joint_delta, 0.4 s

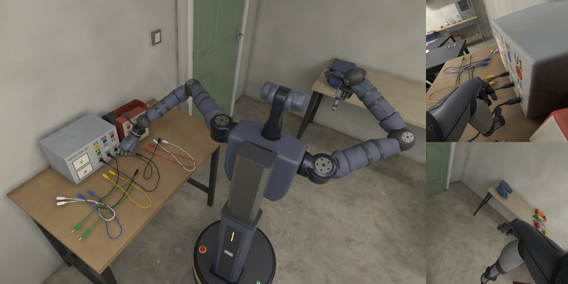R joints 118 47 -78 106 -94 96 -121, 505 -186 397, 0 0 -100, 100 0 0, 96, tips 15 -12 123, 21 106 124, 4 106 125, -13 107 122, -28 104 102. L joints 98 52 108 102 -99 -24 44, -97 719 56, -2 35 -94, 100 7 0, 6, tips 18 -32 106, 18 -63 108, 6 -43 74, -10 -40 66, -22 -39 59. Torso joints 662. Base. Camera -773 -149 1107, 66 32 -68, 49 -87 7

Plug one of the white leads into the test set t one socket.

R499501500503499499501500t500500500 L512362501598477480508499i500500500m500500500r500500500l500500500 T501 B500500500
